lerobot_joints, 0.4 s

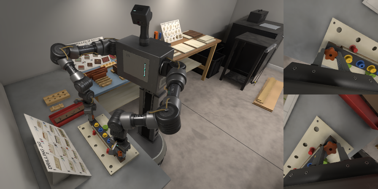R joints 100 16 -124 115 -58 -4 -127, 441 -144 88, 0 -1 -100, -74 -67 0, 39. L joints 89 28 -106 99 -74 -4 161, 514 208 87, 0 0 -100, 1 -100 0, 39. Torso joints 789. Base. Camera 867 587 948, -63 -45 -63, -61 79 4
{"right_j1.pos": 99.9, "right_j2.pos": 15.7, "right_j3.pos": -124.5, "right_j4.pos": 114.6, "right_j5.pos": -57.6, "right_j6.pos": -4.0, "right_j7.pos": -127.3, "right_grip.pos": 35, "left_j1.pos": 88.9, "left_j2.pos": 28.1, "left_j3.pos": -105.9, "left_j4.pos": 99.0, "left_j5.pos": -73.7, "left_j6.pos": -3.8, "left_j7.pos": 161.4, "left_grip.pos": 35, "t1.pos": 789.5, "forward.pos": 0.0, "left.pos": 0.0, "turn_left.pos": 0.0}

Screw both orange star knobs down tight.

{"right_j1.pos": 98.0, "right_j2.pos": 17.1, "right_j3.pos": -121.2, "right_j4.pos": 114.6, "right_j5.pos": -60.8, "right_j6.pos": -4.8, "right_j7.pos": -93.1, "right_grip.pos": 0, "left_j1.pos": 91.7, "left_j2.pos": 27.5, "left_j3.pos": -110.8, "left_j4.pos": 99.7, "left_j5.pos": -69.7, "left_j6.pos": -1.9, "left_j7.pos": 122.8, "left_grip.pos": 0, "t1.pos": 788.8, "forward.pos": 0.0, "left.pos": 0.0, "turn_left.pos": 0.0}
